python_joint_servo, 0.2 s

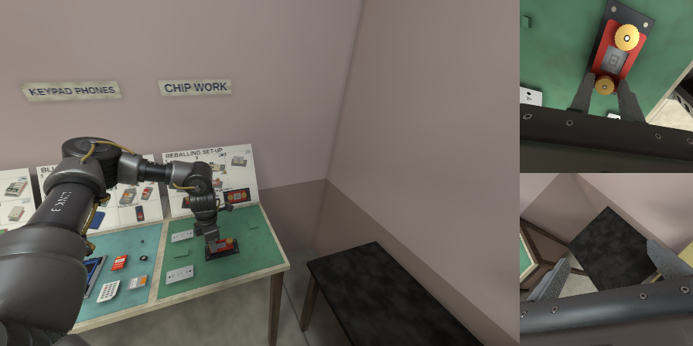R joints 95 87 -66 133 -68 -3 -48, 479 -417 292, 71 25 -66, 19 -97 -16, 110. L joints 103 51 -120 108 -68 1 -76, 481 381 44, 1 0 -100, -65 -76 -1, 33. Torso joints 692. Base. Camera 133 36 610, 79 35 -50, 41 -91 0
right.servo_j([1.661, 1.510, -1.155, 2.315, -1.189, -0.054, -0.841])
right.gripper.move(0.110)
left.servo_j([1.791, 0.892, -2.100, 1.881, -1.184, 0.018, -1.320])
left.gripper.move(0.033)
torso.move(0.692)
base.move(0.000, 0.000, 0.000)

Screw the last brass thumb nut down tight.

right.servo_j([1.660, 1.512, -1.155, 2.315, -1.188, -0.053, -0.843])
left.servo_j([1.789, 0.892, -2.097, 1.881, -1.187, 0.017, -1.351])
left.gripper.move(0.014)
